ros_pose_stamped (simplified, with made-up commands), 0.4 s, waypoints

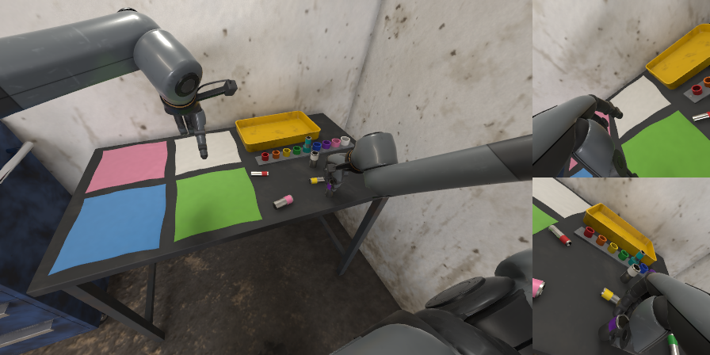R 477 -398 860, 1 0 -100, 96 -27 1, 16, tips 16 29 124, 25 61 125, 6 62 124, -13 41 59. L 605 -49 1024, 0 0 -100, -100 0 0, 71, tips 17 13 122, 29 -105 124, 6 -44 75, -13 -40 67. Base. Camera 127 -33 1310, 68 -28 -68, -38 -92 0
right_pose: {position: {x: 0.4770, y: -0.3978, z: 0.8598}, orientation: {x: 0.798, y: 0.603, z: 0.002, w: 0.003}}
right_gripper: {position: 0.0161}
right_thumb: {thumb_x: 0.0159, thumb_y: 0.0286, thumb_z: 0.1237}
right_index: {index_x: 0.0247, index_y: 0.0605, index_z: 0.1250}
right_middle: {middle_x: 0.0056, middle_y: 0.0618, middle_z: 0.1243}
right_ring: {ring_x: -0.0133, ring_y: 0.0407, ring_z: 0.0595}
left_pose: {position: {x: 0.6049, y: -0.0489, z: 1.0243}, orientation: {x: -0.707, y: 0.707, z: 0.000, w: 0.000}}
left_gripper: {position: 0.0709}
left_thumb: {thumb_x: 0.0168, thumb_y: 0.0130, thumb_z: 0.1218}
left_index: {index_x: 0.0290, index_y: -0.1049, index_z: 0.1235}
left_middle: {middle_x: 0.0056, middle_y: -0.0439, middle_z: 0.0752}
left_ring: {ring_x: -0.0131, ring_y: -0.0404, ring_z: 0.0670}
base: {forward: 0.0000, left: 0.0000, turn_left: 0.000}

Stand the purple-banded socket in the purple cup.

right_pose: {position: {x: 0.4785, y: -0.3974, z: 0.9032}, orientation: {x: 0.797, y: 0.603, z: 0.002, w: 0.003}}
right_gripper: {position: 0.0016}
right_thumb: {thumb_x: 0.0181, thumb_y: 0.0451, thumb_z: 0.1194}
right_index: {index_x: 0.0237, index_y: 0.0495, index_z: 0.1220}
right_middle: {middle_x: 0.0056, middle_y: 0.0548, middle_z: 0.1216}
right_ring: {ring_x: -0.0134, ring_y: 0.0423, ring_z: 0.0564}
left_pose: {position: {x: 0.6045, y: -0.0485, z: 1.0246}, orientation: {x: -0.707, y: 0.707, z: 0.000, w: 0.000}}
left_gripper: {position: 0.0710}
left_thumb: {thumb_x: 0.0168, thumb_y: 0.0126, thumb_z: 0.1220}
left_index: {index_x: 0.0291, index_y: -0.1050, index_z: 0.1235}
left_middle: {middle_x: 0.0056, middle_y: -0.0443, middle_z: 0.0754}
left_ring: {ring_x: -0.0129, ring_y: -0.0396, ring_z: 0.0671}
